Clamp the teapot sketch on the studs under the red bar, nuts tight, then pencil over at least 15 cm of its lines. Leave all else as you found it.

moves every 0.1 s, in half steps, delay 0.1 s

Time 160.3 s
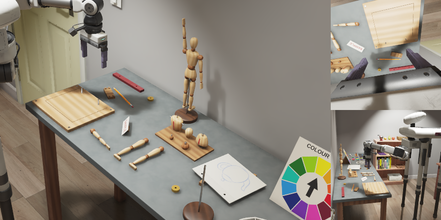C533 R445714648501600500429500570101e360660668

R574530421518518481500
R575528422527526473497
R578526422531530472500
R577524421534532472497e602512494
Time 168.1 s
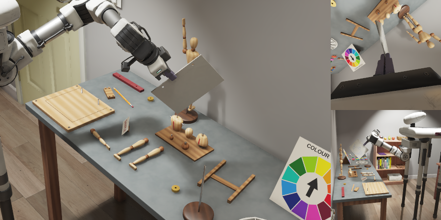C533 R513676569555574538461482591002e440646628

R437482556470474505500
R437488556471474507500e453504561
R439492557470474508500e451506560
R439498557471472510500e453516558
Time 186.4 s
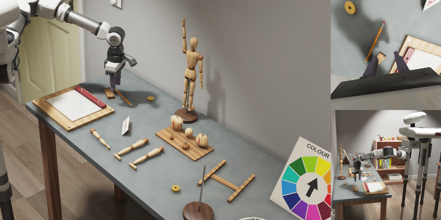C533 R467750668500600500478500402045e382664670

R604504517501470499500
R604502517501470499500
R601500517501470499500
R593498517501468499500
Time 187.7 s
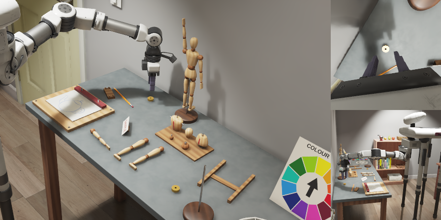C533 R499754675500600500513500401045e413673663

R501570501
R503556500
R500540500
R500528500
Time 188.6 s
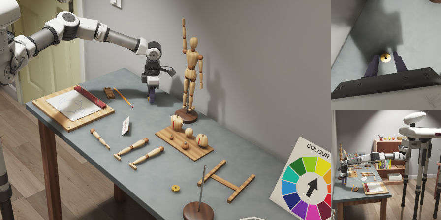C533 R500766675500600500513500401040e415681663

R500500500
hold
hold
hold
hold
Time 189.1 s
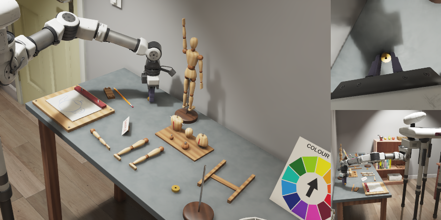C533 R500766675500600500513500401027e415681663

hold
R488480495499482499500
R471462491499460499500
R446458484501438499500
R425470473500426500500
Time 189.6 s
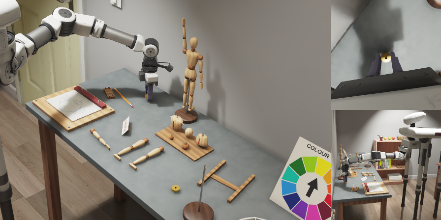C533 R494760673501600500538500407027e408675665

R410476468499424499500e420436518
R403476466499428499500e419432511
R399472465499432499500e416434505
R400470463497434500500e410460508
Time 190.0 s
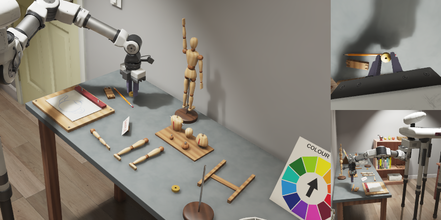C533 R474755665501600501579499439027e391661667

R401466465497434500500e402482510
R404466465499432501500e397506511
R408466467499426501500e401508506
R417470470497424500500e408516502
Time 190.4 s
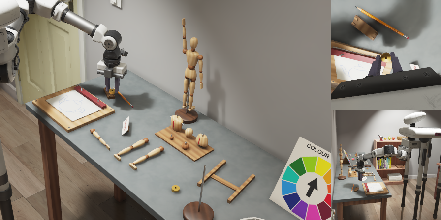C533 R454748658501600501599499484027e370659669

R437486478497440500500e432512499
R461502486499460501500e462508499
R483506493500480500500
hold
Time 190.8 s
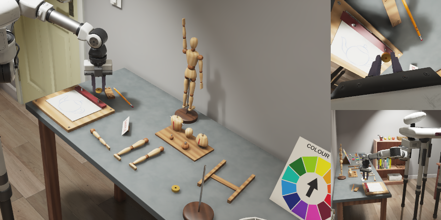C533 R445747654501600500599499516027e360661669

hold
R500500500
hold
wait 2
R499520501500500503500
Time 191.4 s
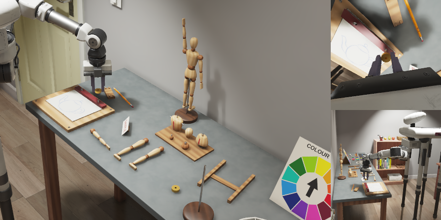C533 R445747654501600500599499517027e360661669

R499540501
R500542503
R500530503
R500520500
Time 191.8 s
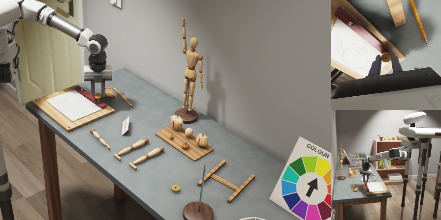C533 R444754655500600500599500517027e362665670

R500516500
R500514500
R500514500
hold
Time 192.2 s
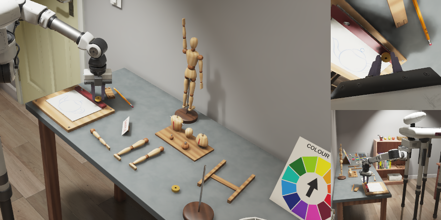C533 R444757655499600500599501517027e363666670

hold
R499506499500544500500
R500506500499590501500
R500506497499612501500
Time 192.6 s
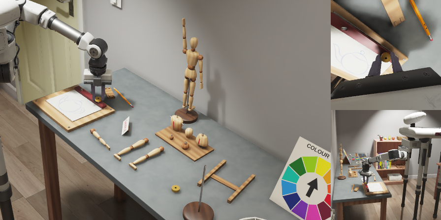C533 R445757655500600500599500487027e363667670

R500506497499614501500
R500506497499614501500
R500506497499614501500
R497506497500614503500
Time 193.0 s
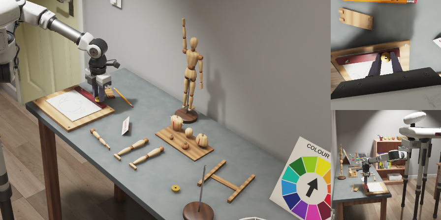C533 R445757655500600500558500419027e362668671

R497506497500614503500e500516503
R497506497500612503500
R497506497500612503500
R497506497500614503500
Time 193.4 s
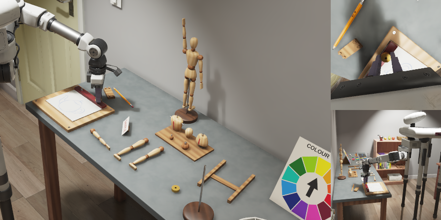C533 R445757654501600499482500402027e362670671

R496506498501614504500
R496506498501614504500
R496506498500614503500
R496506498500614503500
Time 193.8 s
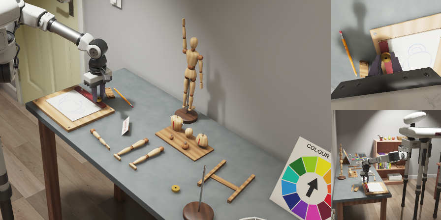C533 R445757654500600499411500454027e361671671

R496506498500614503500
R496506501500614503500e499512501
R496506501500614503500
R496506501500614503500
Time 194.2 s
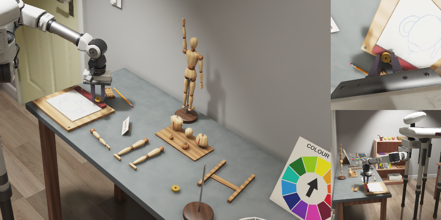C533 R444757654501600499403501523027e361672671

R496506501501614501500
R497506503501614501500
R497506503503614503500
R499506501503614503500
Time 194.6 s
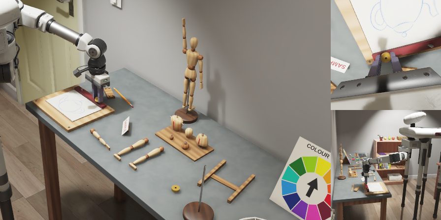C533 R444757654501600499450501587027e360672671

R499506501503606503510
R499506501503572503500
R499506501501536501500
hold
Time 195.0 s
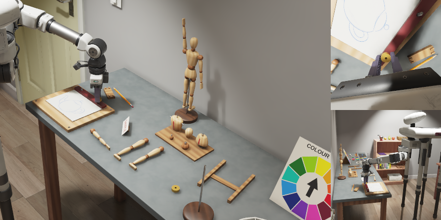C533 R444758654500600499501501600037e360673671

hold
hold
hold
hold
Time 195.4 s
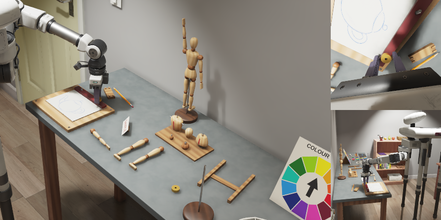C533 R444758654500600499502501600037e360673671

R500500500501458501500
R500500500500414500500e503504500
R500500500501394499500
R500500500501394499500
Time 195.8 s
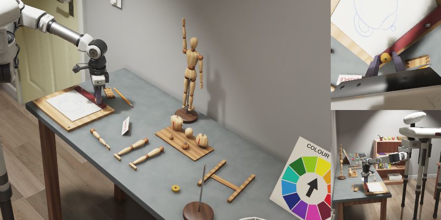C533 R444758654500600500455500589037e360673671

R500500500500392500500
R500500500500392500500
R500500500500392500500
R500500500501394499500
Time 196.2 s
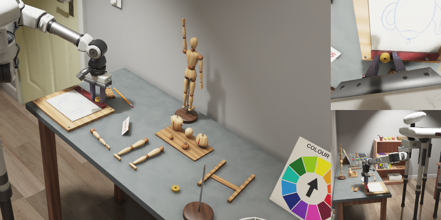C533 R444758654499600500405499533037e361672671

R500500500501392499500
R500500500501392499500
R500500500500392500500
R500500500500394500500
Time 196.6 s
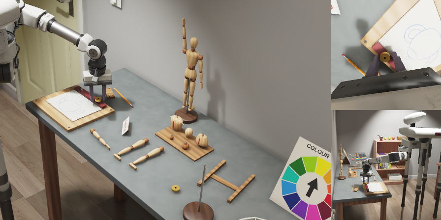C533 R444758654499600500410499457037e361671671

R500500500501394499500
R500500500501392499500
R500500500501392499500
R501500499500392497500
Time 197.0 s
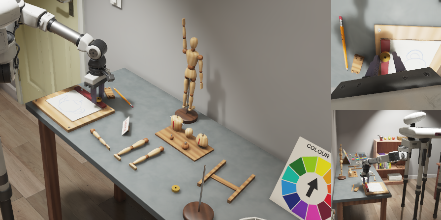C533 R444758654499600500466500406037e362670671

R501500499500392497500
R500500500500392500500
R500500500500394500500
R500500500500394500500
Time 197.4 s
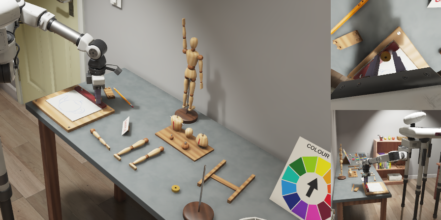C533 R444758654499600500541500409037e362669671

R500500500501392499500
R500500500501392499500
R500500500500392500500
R500500500500392500500
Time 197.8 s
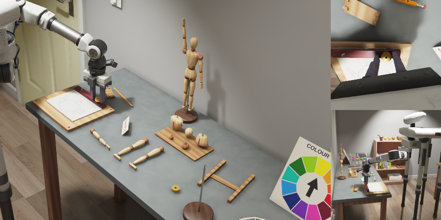C533 R444758654500600500593500464037e362667671

R501500501501394499500
R500500500501400499463
R500500500500432500500
R500500500500466500500
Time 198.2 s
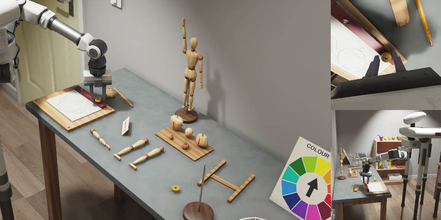C533 R444758654500600500596501529032e363666670

hold
hold
hold
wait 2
R497500500500544500500
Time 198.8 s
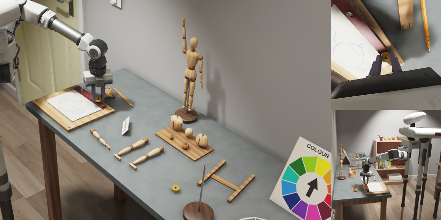C533 R445758654500600500594500534025e363666670

R497500500499586501500e494512503
R497500500499608501500
R497500500499610501500
R497500500500610503500
